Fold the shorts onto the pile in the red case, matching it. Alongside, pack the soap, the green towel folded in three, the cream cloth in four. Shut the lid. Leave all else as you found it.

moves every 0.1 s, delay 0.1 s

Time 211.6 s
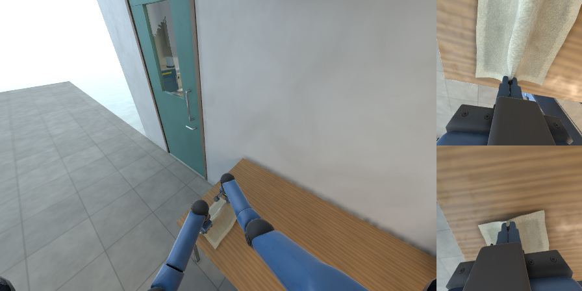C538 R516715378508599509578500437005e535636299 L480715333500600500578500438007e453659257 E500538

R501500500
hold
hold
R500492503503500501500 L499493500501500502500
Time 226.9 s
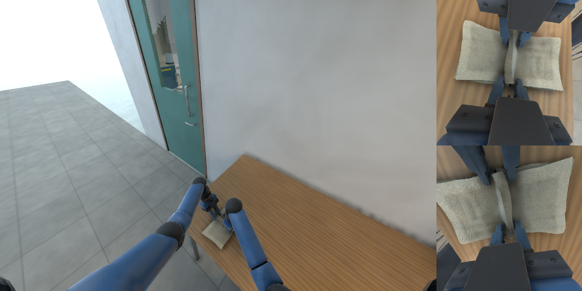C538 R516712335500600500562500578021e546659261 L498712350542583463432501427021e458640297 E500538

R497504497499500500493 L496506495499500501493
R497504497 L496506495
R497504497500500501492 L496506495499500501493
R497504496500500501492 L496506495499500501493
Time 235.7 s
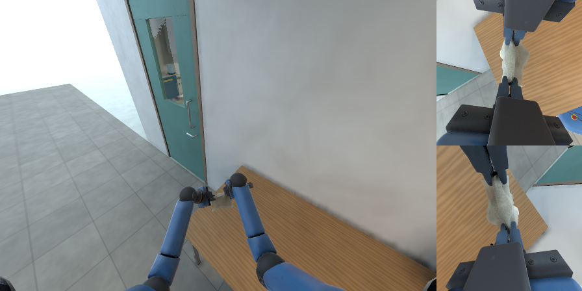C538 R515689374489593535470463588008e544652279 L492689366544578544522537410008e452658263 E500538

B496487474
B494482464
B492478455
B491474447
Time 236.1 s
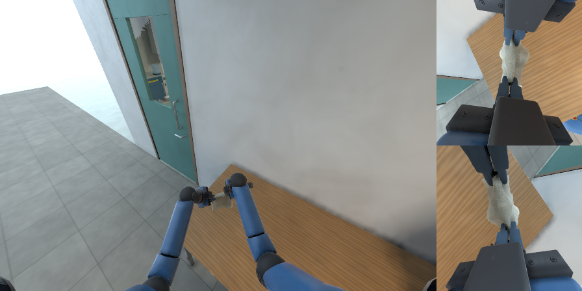C538 R515689374489593535470463588008e544652278 L492689366544578544523537410008e452658263 E500538

B489471440
B488468434
B487466429
B487464425
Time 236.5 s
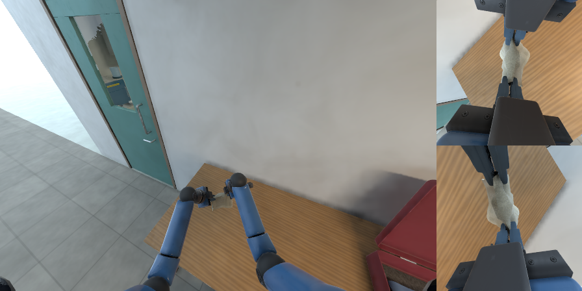C538 R515689374488593535470463588008e544652278 L492689366544578544523537410008e452658263 E500538

B486463422
B485462421
B485462420
R500499498500501500500 B486462421
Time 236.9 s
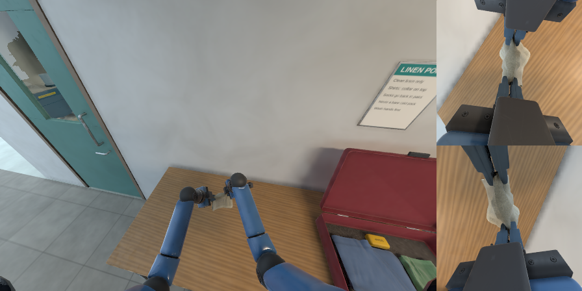C538 R515689374488593535470463588008e543652278 L492689366544579544523537410008e451658263 E500538

B486463423
B486465426
B487467431
B489470436
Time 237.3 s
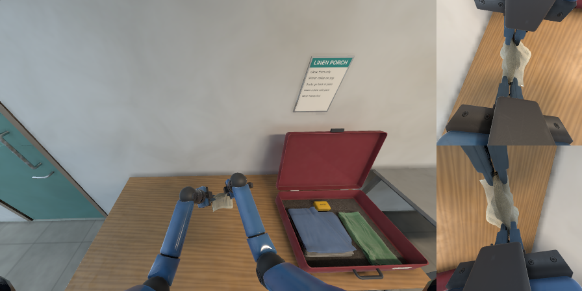C538 R515689374488593535470463588008e543652278 L492689366544579544523537410008e451658263 E500538

B491472443
B492476450
L499501500500501500500 B493480458
B494484467
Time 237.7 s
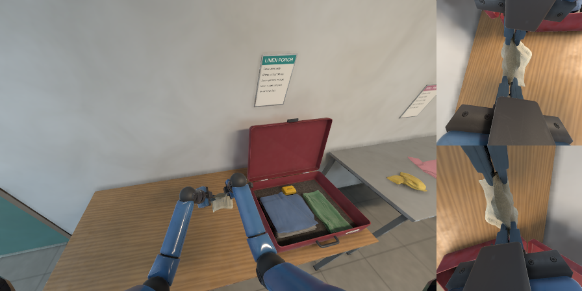C538 R515689374488593535470463588008e542652279 L492689366544579544523538410008e451658263 E500538

B496488476
B498494486
hold
hold
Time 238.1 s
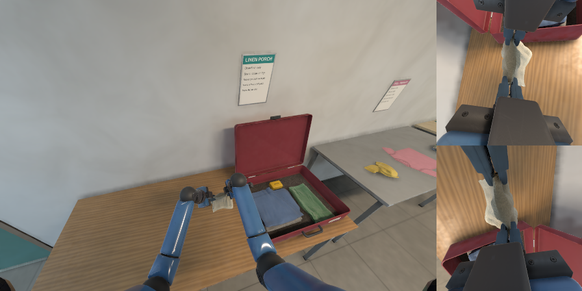C538 R515689375488593535470463588008e542652279 L492689367544579544523538410008e450658264 E500538

hold
hold
L501500499
hold
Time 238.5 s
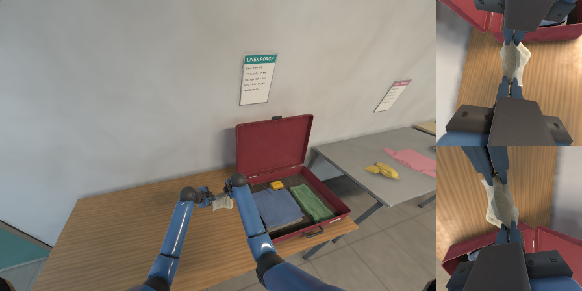C538 R515689374489593535470463588008e544652278 L492689366544578544523537410008e452658263 E500538

hold
hold
hold
hold
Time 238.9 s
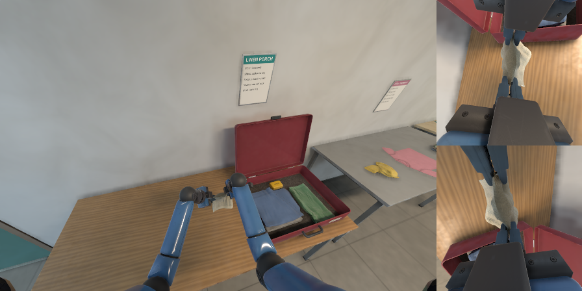C538 R515689374488593535470463588008e543652279 L492689366544579544523537410008e451658263 E500538

hold
B501498500
B503493500
B506486500
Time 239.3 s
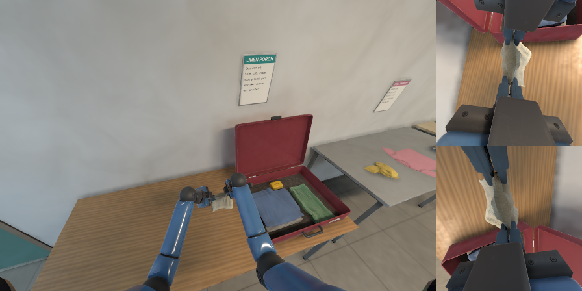C538 R515688375489593535470463588008e544652279 L493689367544578544523538410008e452658264 E500538

B508479499
B511473499
B514467499
B516461499
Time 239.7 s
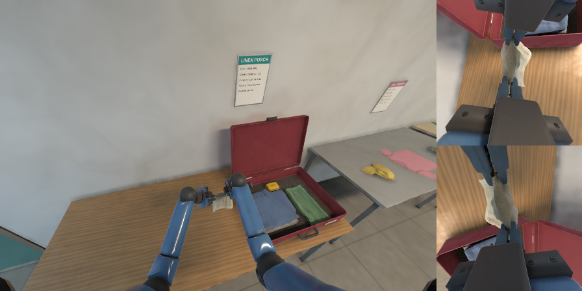C538 R515689374489593535470463588008e544652279 L492689367544578544523538410008e452658264 E500538

B518456499
B520452499
B521448499
B523444499
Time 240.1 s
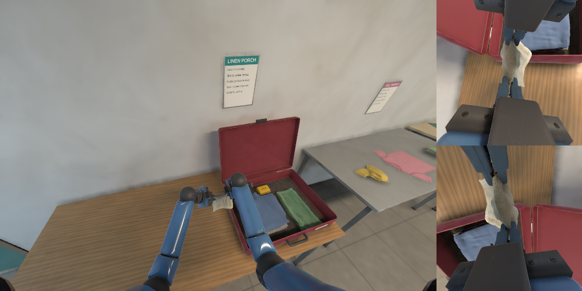C538 R515689374489593535470463588008e544652279 L492689366544578544523537410008e452658264 E500538

B524441499
B526438499
B526436499
B527435499
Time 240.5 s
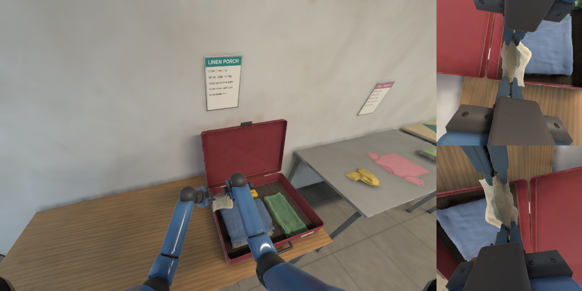C538 R515689374489593535470463588008e544652279 L492689366544578544523537410008e452658264 E500538

B527434499
B527434499
B527434498
B526436498
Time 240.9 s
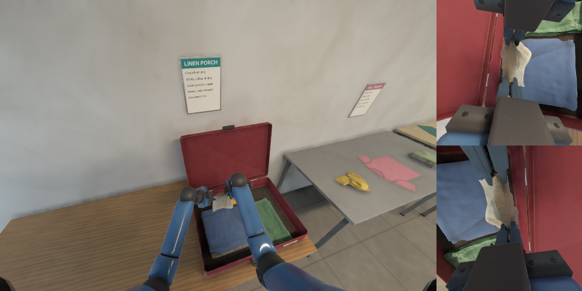C538 R515689374488593535470463588008e543652279 L492689366544579544523537410008e452658263 E500538

B525438499
B524441499
B524444499
B522448499
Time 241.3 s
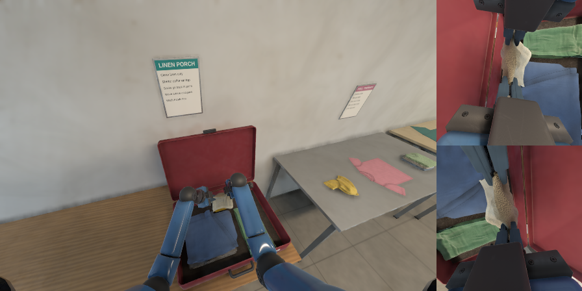C538 R515689374488593535470463588008e543652279 L492689366544579544523538410008e451658263 E500538

B520452499
B518456499
B516461499
B513467499
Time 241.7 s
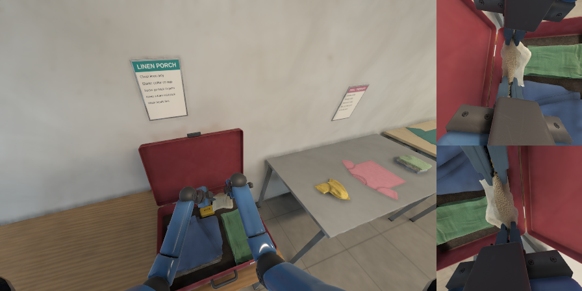C538 R515689374488593535470463588008e543652278 L492689366544579544523537410008e451658263 E500538

B511473499
B509480500
B506486500
B503492500
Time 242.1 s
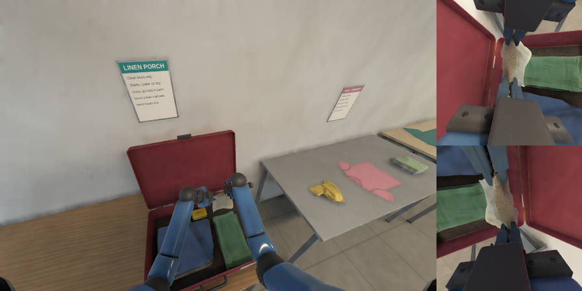C538 R515689374488593535470463588008e542652278 L492689366544579544523537410008e451658263 E500538

hold
hold
hold
hold
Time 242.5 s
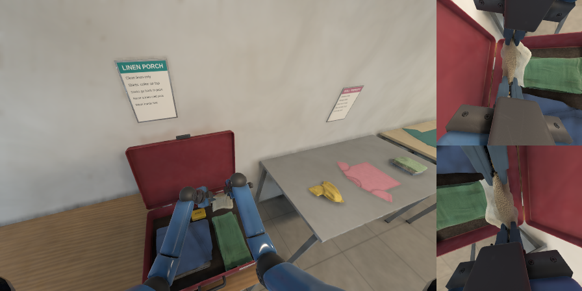C538 R515689374489593535470463588008e544652279 L492689367544578544523538410008e452658264 E500538

hold
hold
hold
hold
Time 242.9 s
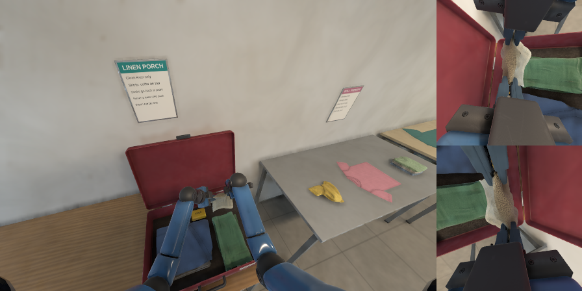C538 R515689374488593535470463588008e543652279 L492689366544579544523537410008e451658263 E500538

hold
R499501499 L499501499
R500506500e500506500 L500506500e500506500
R500515500e500514500 L500515500e500514500
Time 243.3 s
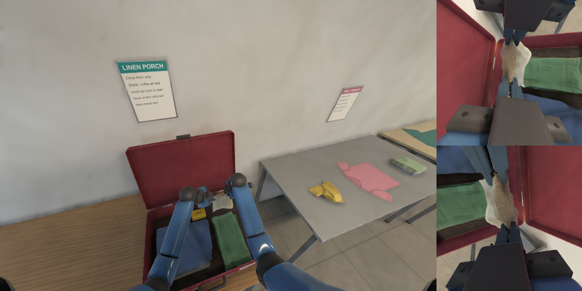C538 R515689374489593535470463588008e544652279 L492689367544578544523538410008e452658264 E500538

R501522500e500520500 L501522500e500520500
R500526500e500522499 L500526500e500521499
R500526500e500521499 L500526500e500521499
R500522500e500520500 L500523500e500520500
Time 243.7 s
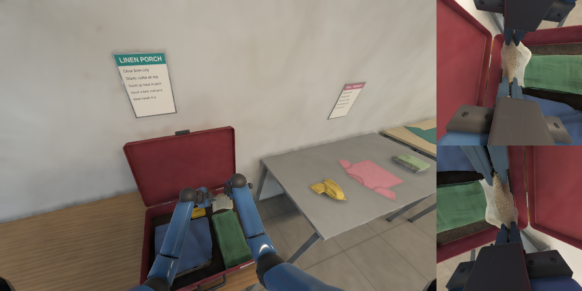C538 R515690374488593535470463588008e543652278 L492691366544579544523537410008e451658263 E500538

R500520500e500520500 L500520499e500520500
R500519500e500520500 L500519499e500520500
R500516500e500520501 L500515500e500520501
R500508500e500514501 L500508500e500514502
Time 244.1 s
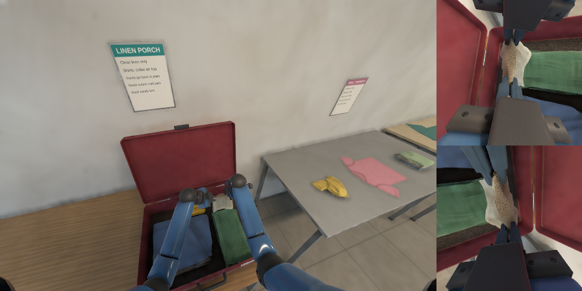C538 R515690374488593535470463588008e543652279 L492690366544578544523538410008e452658263 E500538

L500502500
hold
hold
hold
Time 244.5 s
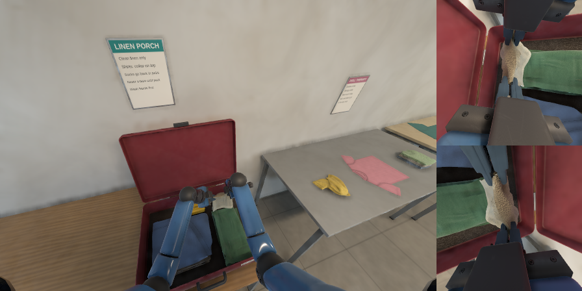C538 R515688374488593535470463588008e543652279 L492689366544578544523538410008e452658264 E500538

hold
hold
R499504505501501501500 L499504506501501500500
R498506511502501501500 L497506512502501501500
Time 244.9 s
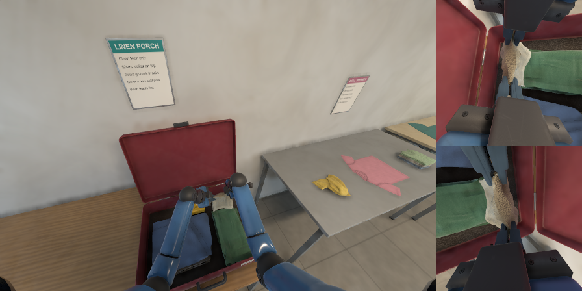C538 R515689375488593536470463588008e543652279 L492689367544578544522538410008e452658264 E500538

R496508517503501501500 L495508517503501501500
R495510521504501502500 L494510522504501502500
R494512525505501502500 L494512525505501502500
R493513526505501502500 L493514526506501502500
